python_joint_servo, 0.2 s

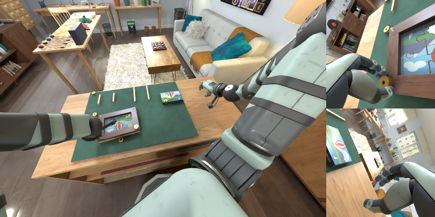R joints 170 28 -65 134 -42 22 -69, 368 -495 161, 30 -28 -91, 94 -8 33, 39, tips 13 13 105, 20 65 105, 5 65 106, -8 34 55. L joints 131 -6 33 113 47 7 40, 498 106 60, -1 0 -100, -91 -42 1, 19, tips 13 -22 104, 20 -52 106, 5 -55 105, -8 -34 50. Torso joints 674. Base. Head -34 52. Camera 116 -44 600, 51 -34 -79, -56 -83 0
right.servo_j([2.963, 0.489, -1.126, 2.343, -0.737, 0.391, -1.204])
right.gripper.move(0.039)
right.move_thumb(0.013, 0.013, 0.105)
right.move_index(0.020, 0.065, 0.105)
right.move_middle(0.005, 0.065, 0.106)
right.move_ring(-0.008, 0.034, 0.055)
left.servo_j([2.293, -0.101, 0.576, 1.965, 0.819, 0.119, 0.706])
left.gripper.move(0.019)
left.move_thumb(0.013, -0.022, 0.104)
left.move_index(0.020, -0.052, 0.106)
left.move_middle(0.005, -0.055, 0.105)
left.move_ring(-0.008, -0.034, 0.050)
torso.move(0.674)
base.move(0.000, 0.000, 0.000)
head.move(-0.588, 0.911)

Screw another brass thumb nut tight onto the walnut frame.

left.servo_j([2.325, 0.055, 0.490, 2.064, 0.532, 0.324, 0.197])
left.gripper.move(0.004)
left.move_thumb(0.013, -0.030, 0.102)
left.move_index(0.019, -0.046, 0.104)
left.move_middle(0.005, -0.050, 0.103)
left.move_ring(-0.008, -0.034, 0.048)
